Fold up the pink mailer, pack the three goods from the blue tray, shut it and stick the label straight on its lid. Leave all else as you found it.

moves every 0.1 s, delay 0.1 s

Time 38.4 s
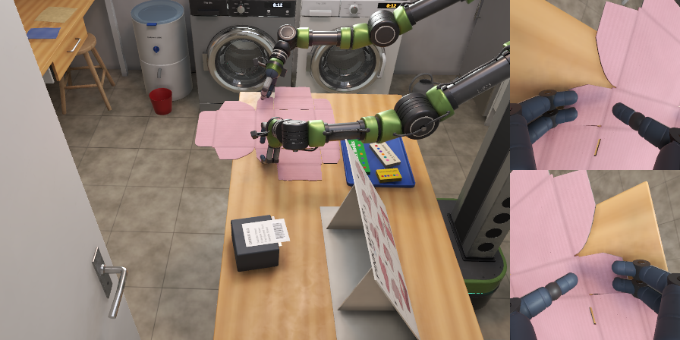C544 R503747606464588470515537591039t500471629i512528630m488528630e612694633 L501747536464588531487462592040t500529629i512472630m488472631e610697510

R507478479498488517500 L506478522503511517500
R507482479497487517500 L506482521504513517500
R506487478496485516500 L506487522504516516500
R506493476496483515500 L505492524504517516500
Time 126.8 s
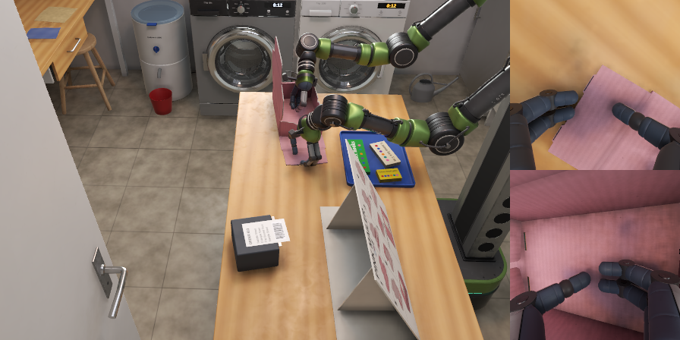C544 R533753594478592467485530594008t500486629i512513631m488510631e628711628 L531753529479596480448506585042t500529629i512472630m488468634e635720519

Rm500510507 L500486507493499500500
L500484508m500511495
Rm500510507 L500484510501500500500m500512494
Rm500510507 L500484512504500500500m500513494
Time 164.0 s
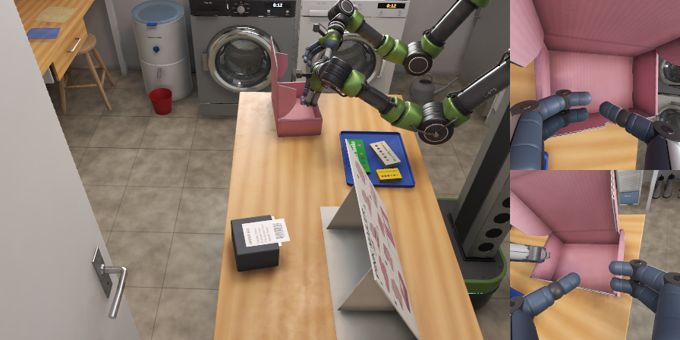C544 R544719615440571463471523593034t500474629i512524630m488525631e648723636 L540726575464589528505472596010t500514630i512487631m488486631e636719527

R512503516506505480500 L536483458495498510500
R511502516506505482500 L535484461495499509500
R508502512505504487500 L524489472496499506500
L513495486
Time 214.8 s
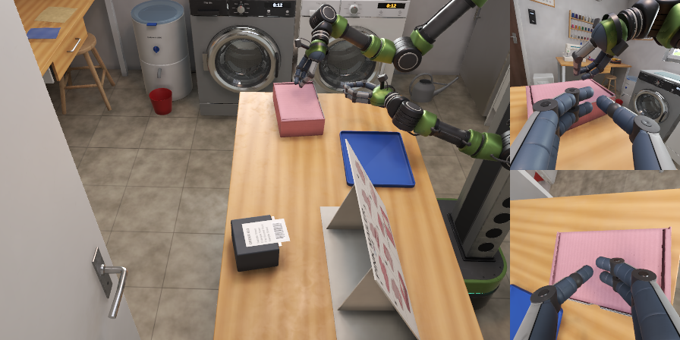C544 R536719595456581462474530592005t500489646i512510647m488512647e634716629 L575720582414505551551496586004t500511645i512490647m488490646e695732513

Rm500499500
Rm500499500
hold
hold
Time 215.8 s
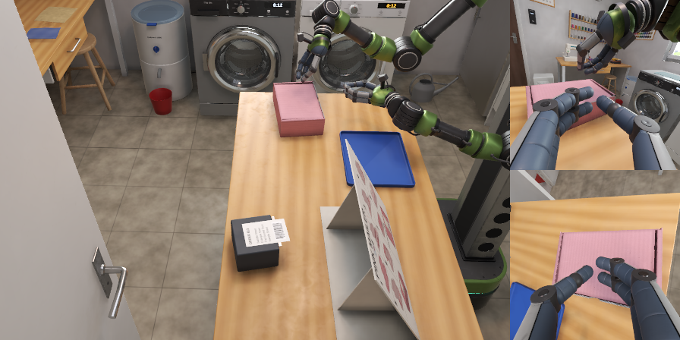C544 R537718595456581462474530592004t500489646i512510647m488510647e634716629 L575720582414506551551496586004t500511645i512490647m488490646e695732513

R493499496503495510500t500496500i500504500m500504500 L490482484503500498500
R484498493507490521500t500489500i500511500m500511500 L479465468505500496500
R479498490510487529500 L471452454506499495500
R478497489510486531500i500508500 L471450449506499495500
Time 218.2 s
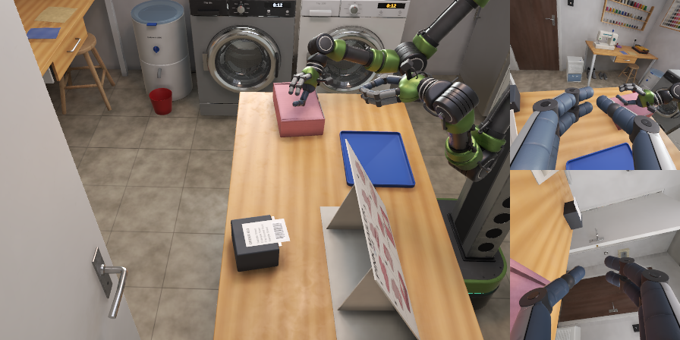C544 R529718562457503410494400500026t500478646i512521647m488521647e636717622 L568672506413532538536488592004t500511645i512490647m488490646e653725497

hold
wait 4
L501499502
hold
hold
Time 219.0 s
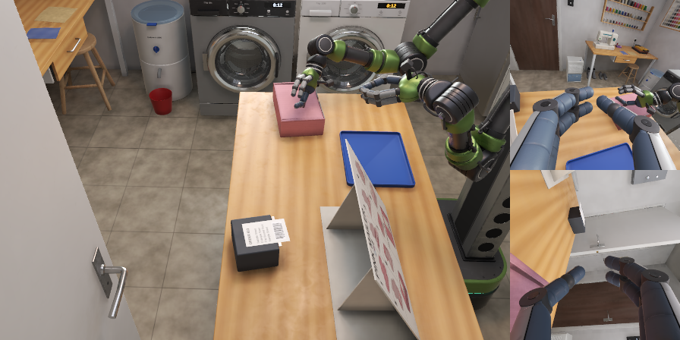C544 R529718562458503409494400499026t500478646i512521647m488521647e636717621 L568672506413532538536488592004t500511645i512490647m488490646e653725497

R501499501
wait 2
B500502500
R501499501 B500509500
B500518500
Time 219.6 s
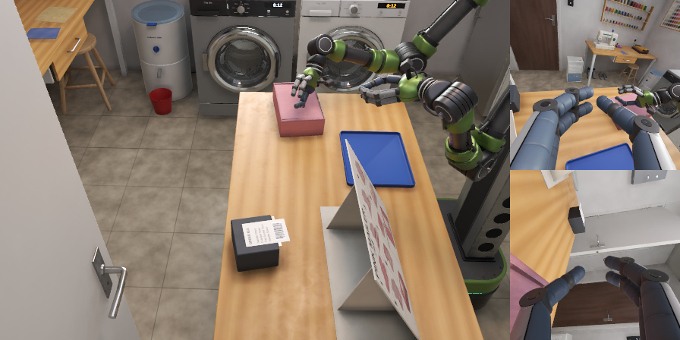C544 R529718561458503409494400499026t500478646i512521647m488521647e636717620 L568672506413532538536488592004t500511645i512490647m488490646e653725495

B500528500
B500537500
B500546500
B500552500
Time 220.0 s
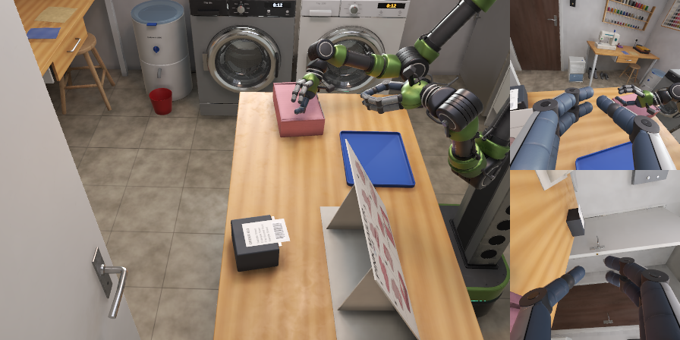C544 R529718549458503409494400499026t500478646i512521647m488521647e635717605 L568672493413532538536488592004t500511645i512490647m488490646e652725480

B500557500
B500560500
B501563500
B501564500
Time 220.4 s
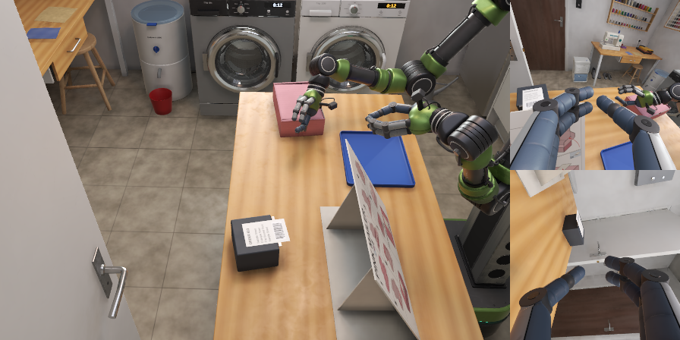C544 R528718523458503409494400499026t500478646i512521647m488521647e634717579 L567672468413532538536488592004t500511645i512490647m488490646e651725454

B500564500
B500562500
B500558500
B500553500
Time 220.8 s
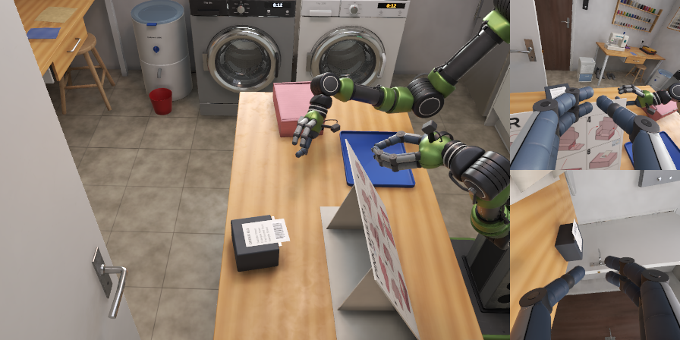C544 R526718495458503409494400499026t500478646i512521647m488521647e633717552 L565672440413532538536488592004t500511645i512490647m488490646e650725427

B500547500
B500540499
B500531500
B500521500
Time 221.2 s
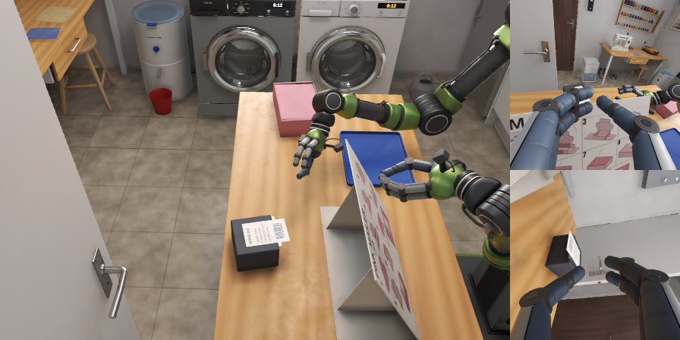C544 R525718476458503410494400499026t500478646i512521647m488521647e632717534 L564672421414532539537488592004t500511645i512490647m488490646e649725410

B500512500
hold
hold
hold
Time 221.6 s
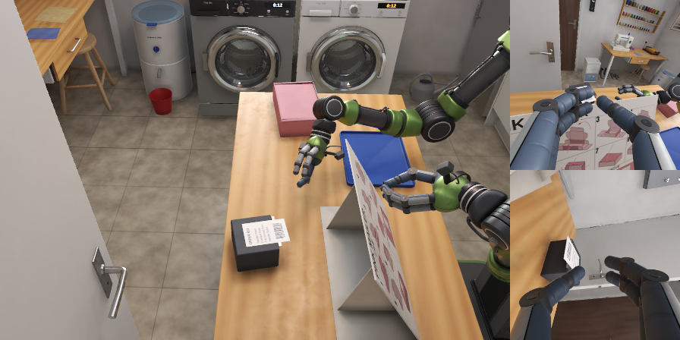C544 R525718472458503410494400499026t500478646i512521647m488521647e632717531 L564672417413532538537488592004t500511645i512490647m488490646e649726407

hold
hold
hold
hold
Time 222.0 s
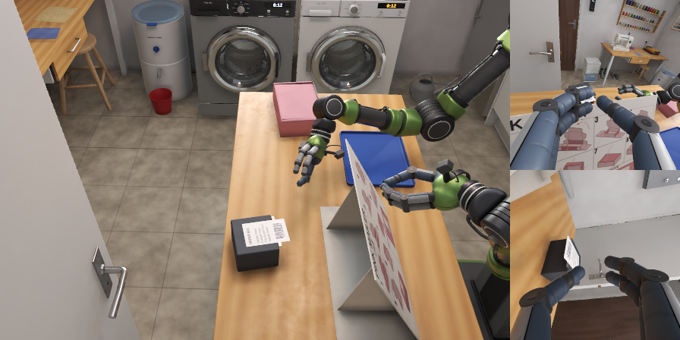C544 R525718472458503409494400499026t500478646i512521647m488521647e632717531 L564672417413532538537488592004t500511645i512490647m488490646e649725407

hold
hold
R499508495
R496517489
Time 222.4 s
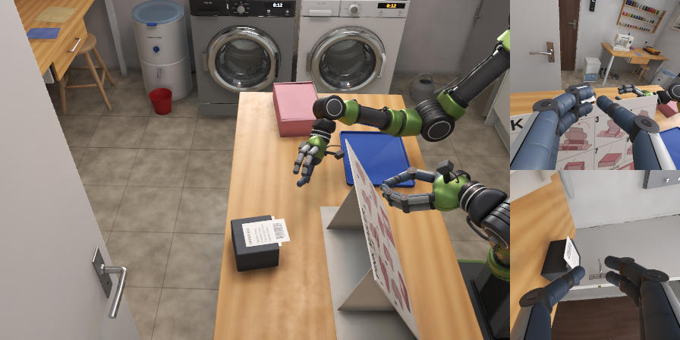C544 R525718472458503410494400499026t500478646i512521647m488521647e632717531 L564672417413532538537488592004t500511645i512490647m488490646e649725407

R495524484
R494525483
R494526483
R493525483500501501500
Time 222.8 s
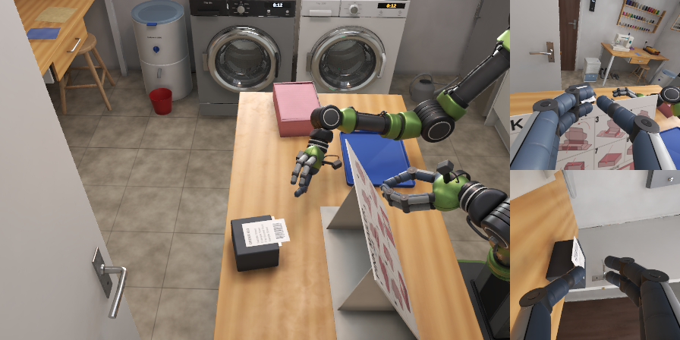C544 R523726466458503409494400499026t500478646i512521647m488521647e630716529 L564672417413532538537488592004t500511645i512490647m488490646e649725407

R493524483
R493522483
R496515488
hold
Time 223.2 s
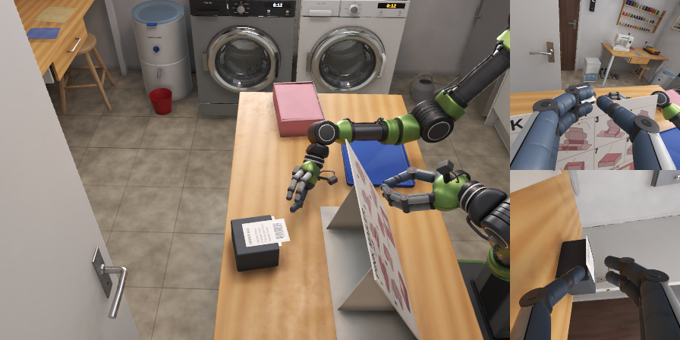C544 R520734460457502410495400500026t500478646i512521647m488521647e628713526 L564672417413532538536488592004t500511645i512490647m488490646e649725407

R500501499
hold
R501499501
hold
R499500496t500502499i500498499m500498499
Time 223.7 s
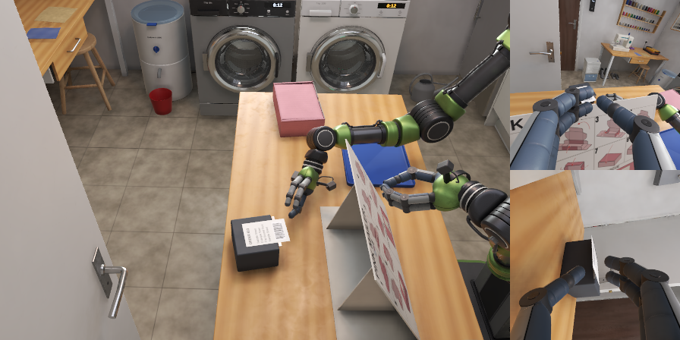C544 R519736459457503410495400499026t500478646i512521647m488521647e628713526 L564672417413532538537488592004t500511645i512490647m488490646e649725407

R495503487t500509497i500493498m500493498
R492504480t500502499i500498499m500498499
R491503478t500509497i500493498m500493498
R492501480t500499502i500500501m500500501
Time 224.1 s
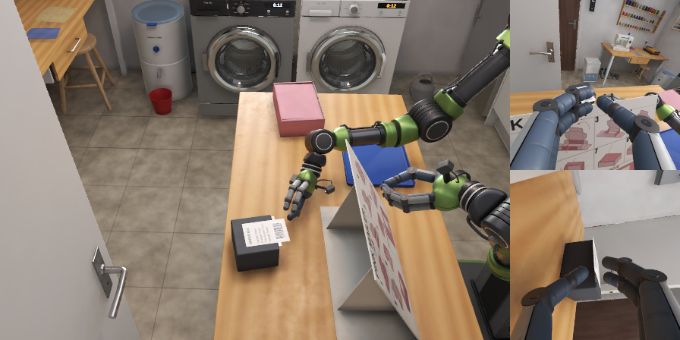C544 R517737454457503410495400499017t500483644i512517645m488517645e624710523 L564672417413532538536488592004t500511645i512490647m488490646e649725407

R493500483t500503500i500498500m500497500
R495499485t500496502i500502501m500502501
R494499486i500501501m500501501
R495499486
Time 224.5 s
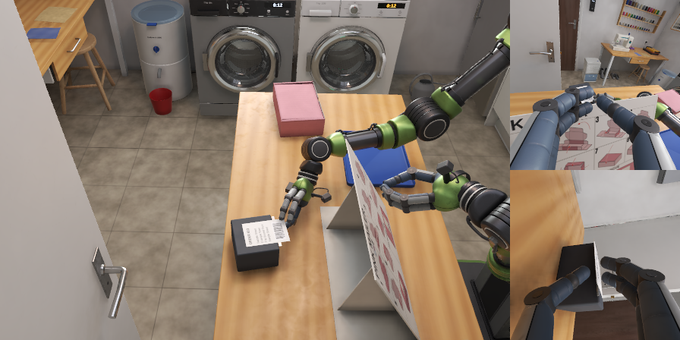C544 R514737448457503410495400499015t500484645i512516646m488516646e620706520 L564672417413532538537488592004t500511645i512490647m488490646e649725407

R494499487
R496499490
R498498495
hold
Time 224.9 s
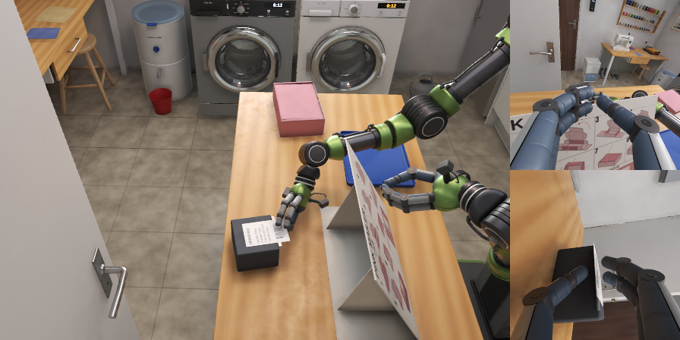C544 R512737444457503410495400499018t500482645i512517647m488517647e617702518 L564672416413532538537488592004t500511645i512490647m488490646e649725407

hold
hold
hold
Rt500504500i500495500m500495500
hold
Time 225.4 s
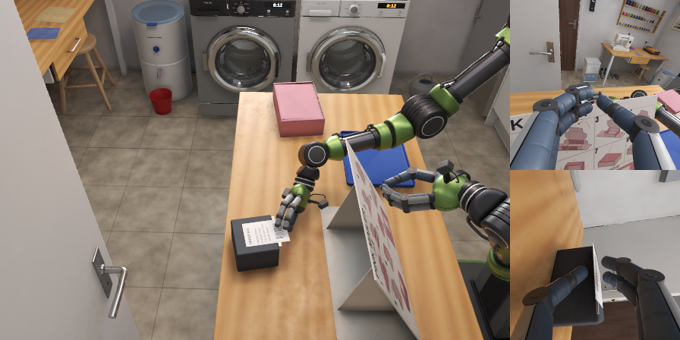C544 R512737443457503410495400499017t500482645i512516647m488516647e617702517 L564672417413532538537488592004t500511645i512490647m488490646e649726407

Rt500504500i500495500m500495500
Rt500504500i500495500m500494500
Rt500504500i500495500m500495500
Rt500504500i500495500m500494500
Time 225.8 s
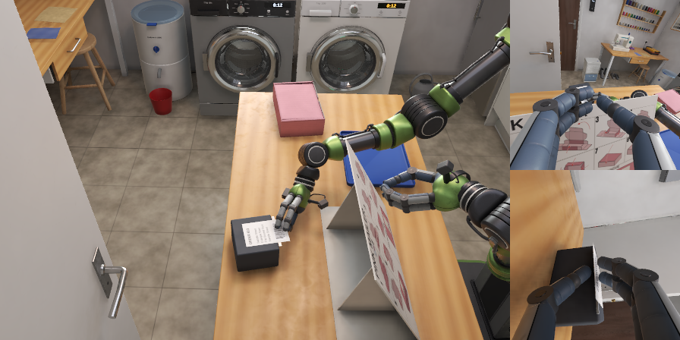C544 R512737443457503410495400499005t500488645i512510647m488510647e617702517 L564672417413532538537488592004t500511645i512490647m488490646e649725407

Rt500504500i500495500m500494500
Rt500504501i500495500m500499500
Rt500504500m500500499
Rt500503498i500496498m500494497
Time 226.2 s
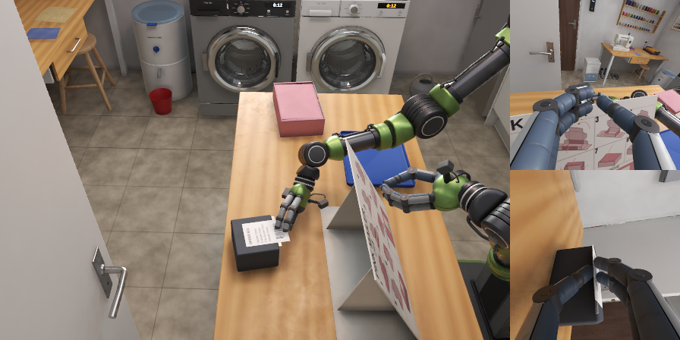C544 R512737443457503410495400499000t500492646i512506647m488508647e617702518 L564672417413532538537488592004t500511645i512490647m488490646e649725407

Rt500511493i500489494m500486494
Rt500519488i500483490m500480490
Rt500521488i500482490m500480490
hold
Rt500519489
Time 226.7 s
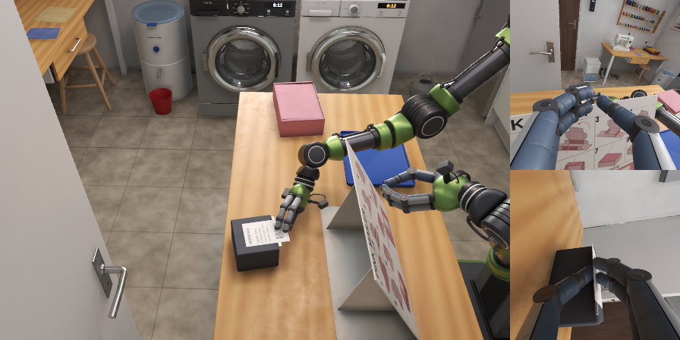C544 R512737443457503410495400499000t500494644i512505646m488506646e617702517 L564672416413532538537488592004t500511645i512490647m488490646e649725407

hold
hold
R504498502
R506495502
R508492503
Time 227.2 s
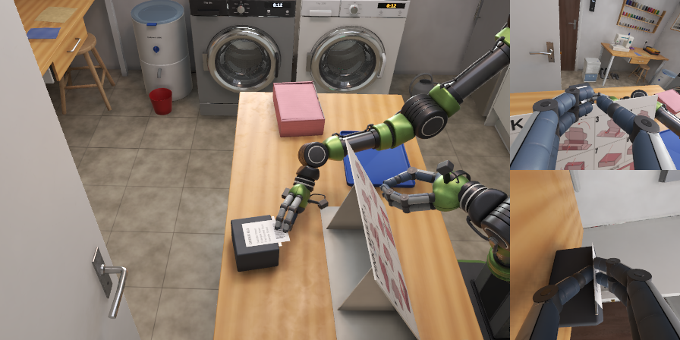C544 R512737443457503410495400499000t500493644i512505646m488505646e618703518 L564672416413532538537488592004t500511645i512490647m488490646e649726407

R510488504
R510481508
R510475512
R510469520
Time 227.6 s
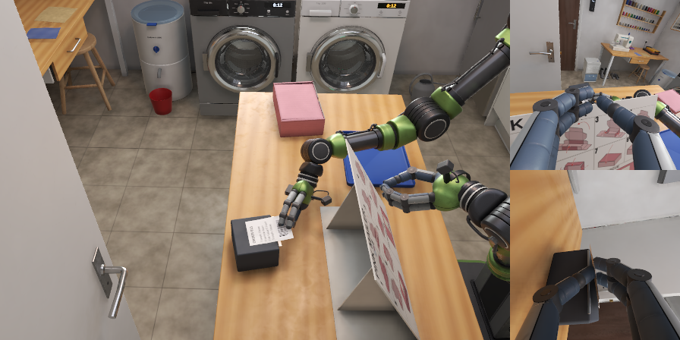C544 R515732445457503410495400499000t500494644i512505646m488505646e622707519 L564672417413532538537488592004t500511645i512490647m488490646e649726407

R509466527
R508465533
R507468534
R504477525
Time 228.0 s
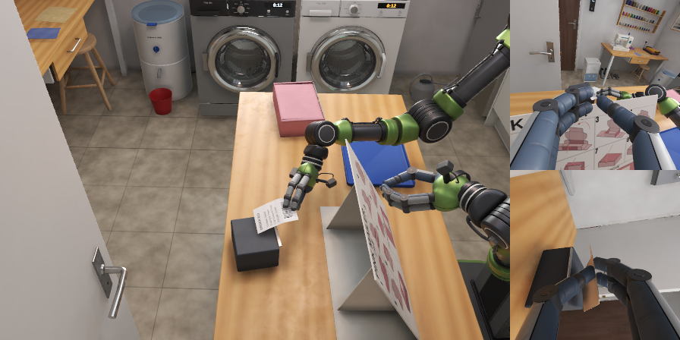C544 R518721454457503410495400499000t500494644i512505646m488505646e625711524 L564672417413532538537488592004t500511645i512490647m488490646e649725407

R503488514
hold
hold
hold
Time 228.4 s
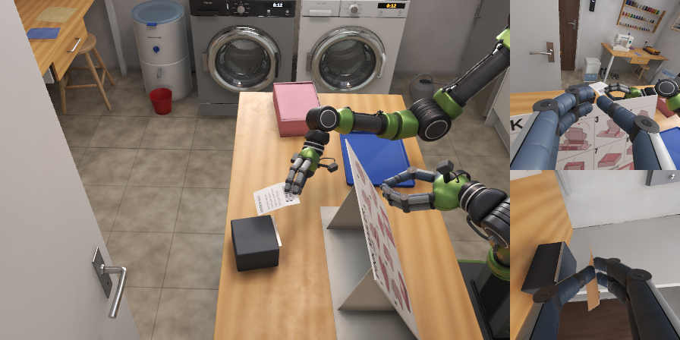C544 R518717459457503410495400499000t500494644i512505646m488505646e626712525 L564672417413532538537488592004t500511645i512490647m488490646e649725407

hold
R501499501 B500498500
B500491500
B500482500
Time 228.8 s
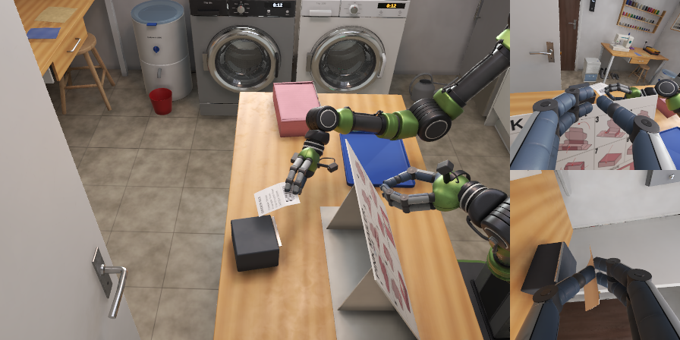C544 R518717459457503410495400499000t500494644i512505646m488505646e626712527 L564672417413532538537488592004t500511645i512490647m488490646e649725408

B500472500
B500463500
B500455500
B500449500
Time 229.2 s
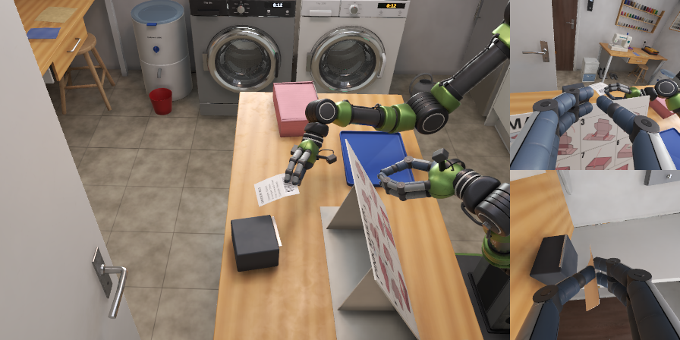C544 R519717472457503410495400499000t500494644i512505646m488505646e626712542 L565672430414532539537488592004t500511645i512490647m488490646e649726423

B500443500
B500438500
B499434500
B499432500
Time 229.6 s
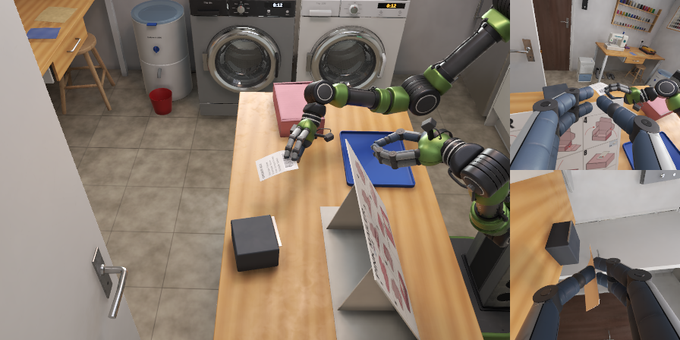C544 R520717498457503410495400499000t500494644i512505646m488505646e628712568 L566672456413532538537488592004t500511645i512490647m488490646e651726450

B500431500
B500431500
B500433500
Rt500518490i500482490 B500437500
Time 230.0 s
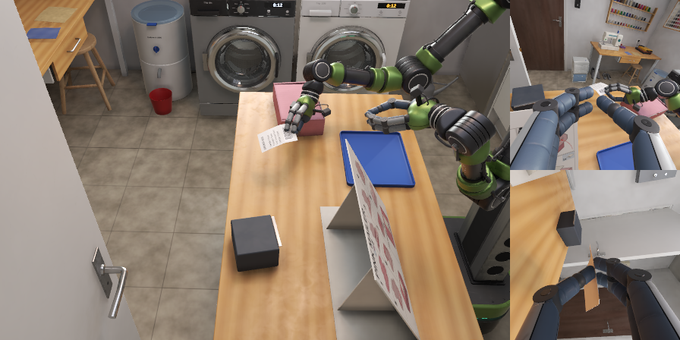C544 R522717528457503410495400499000t500494644i512505646m488505646e629711598 L567672486413532538536488592004t500511645i512490647m488490646e652726479

B500442500
B500447500
B500454500
B500462500
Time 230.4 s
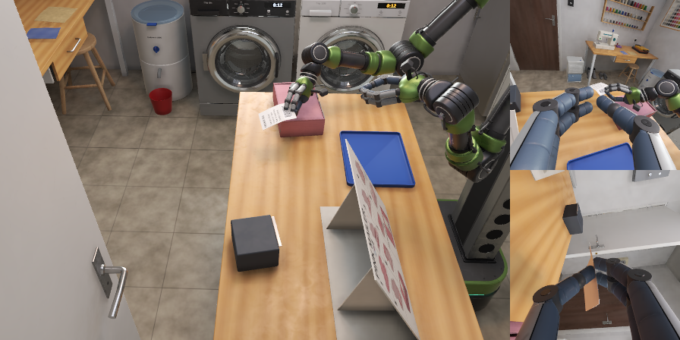C544 R523717553457503410495400499000t500494644i512505646m488505646e630711621 L568672511413532538536488592004t500511645i512490647m488490646e653725503

B500471500
B500480500
B500489500
hold
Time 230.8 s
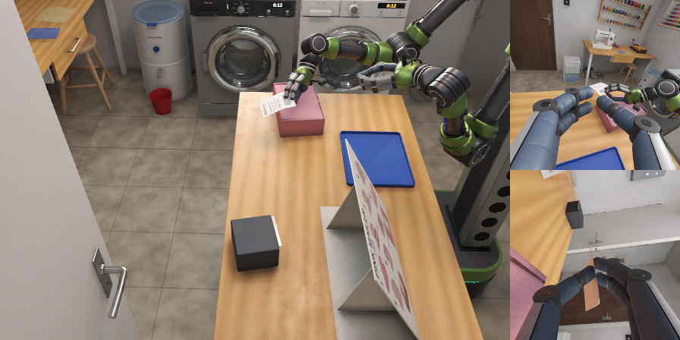C544 R523717565457503410495400500000t500494644i512505646m488505646e630711631 L569672523413532538536488592004t500511645i512490647m488490646e654726512

hold
hold
hold
hold
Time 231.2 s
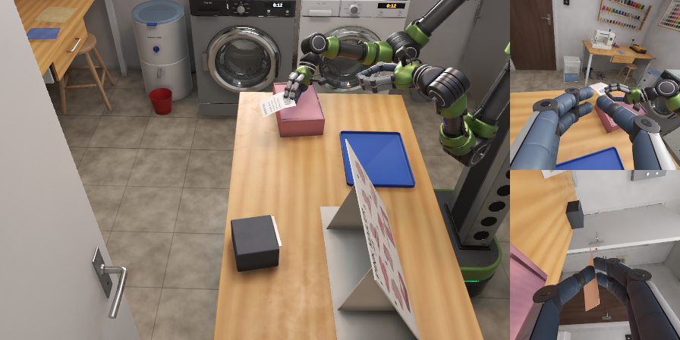C544 R523717564457503410495400499000t500494644i512505646m488505646e630711631 L569672522413532538536488592004t500511645i512490647m488490646e654725512

hold
hold
hold
hold
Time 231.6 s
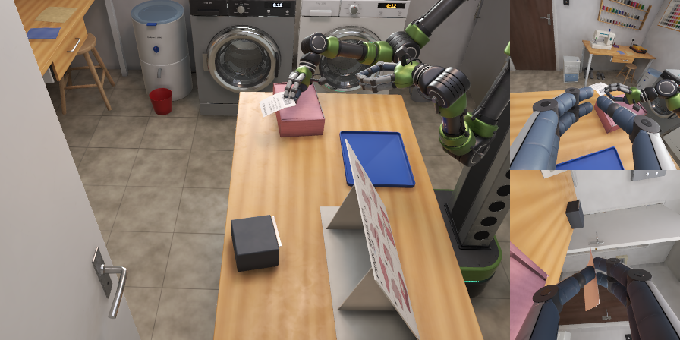C544 R523717564457503410495400499000t500494644i512505646m488505646e630711631 L569672522413532538537488592004t500511645i512490647m488490646e654725512

R513498520500502497500 L483510508503500493500t500496500i500505500m500505500
R526496540501503495500 L465521516506501486500
R535496557501504493500 L452530526508501480500t500496500i500506500m500505500
R537495562501504493500 L451533532508501479500t500498499i500503499m500502499
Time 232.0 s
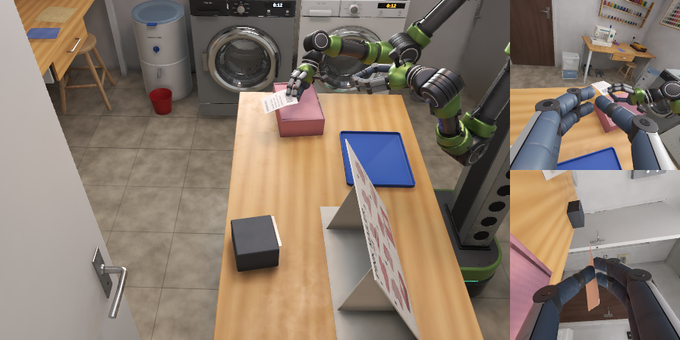C544 R528717572455505411491400499000t500494644i512505646m488505646e637717635 L562676525417539541536481591000t500507645i512493647m488494647e649724513

R537496564500504492500 L454534536508501478500t500491496i500508497m500507497
R536495560500504493500 L457536539507501479500t500483491i500514493m500514493
R526497542500503495500 L461536542505501479500t500479487i500517490m500517491
R514498522 L465537546504501479500t500486492i500512494m500512494
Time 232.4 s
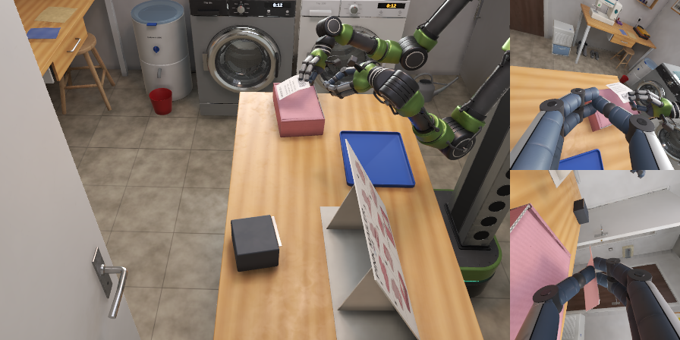C544 R540715593451510414482402499000t500494644i512505646m488505646e647723642 L546689537430555546530464588000t500503643i512498646m488497645e640721518

R505499507i500481489 L469537549502501479500t500493497i500506497m500506497
L473537551501501480500t500501501i500501500m500501500
L478537553500501480500t500503502i500498501m500498501
L482536555499500481500t500502500i500499500
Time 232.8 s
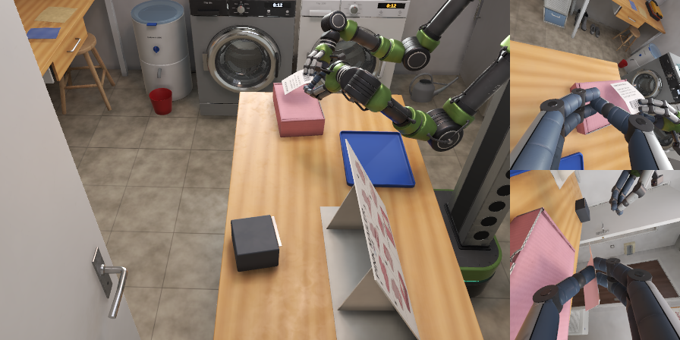C544 R542715596450511414481402499000t500494644i512505646m488505646e647723643 L535703554447569549521455587000t500504644i512497646m488497646e633717525

L486537556499501481500t500501500
L489535554498501483500
L494525538498501488500
L498512520499500494500
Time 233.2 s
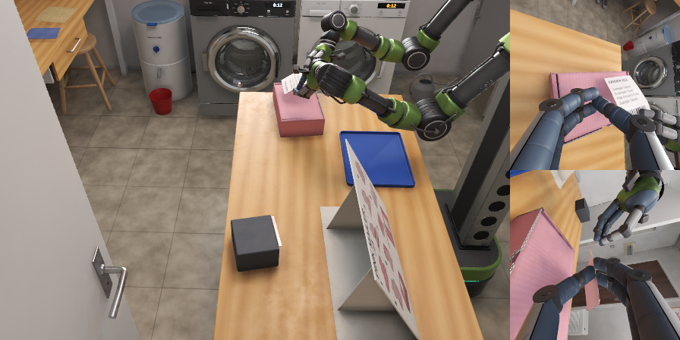C544 R542715596450511414481402499000t500494644i512505646m488505646e647723643 L530715573464580548512453587000t500505644i512496646m488496646e627714532

hold
hold
Lm500501500
hold
